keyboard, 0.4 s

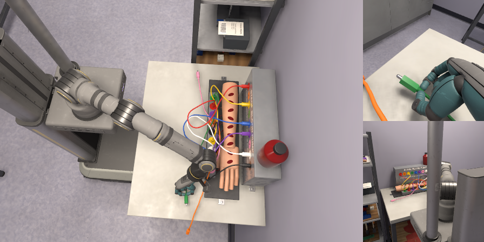R 10 1065 85, 17 87 -47, -98 17 -3, 0, tips 15 31 90, 16 45 91, 6 37 53. Base. Camera 1901, -1 94 35, 100 1 0

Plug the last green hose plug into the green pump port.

> d3 f12 s8 i1 e1
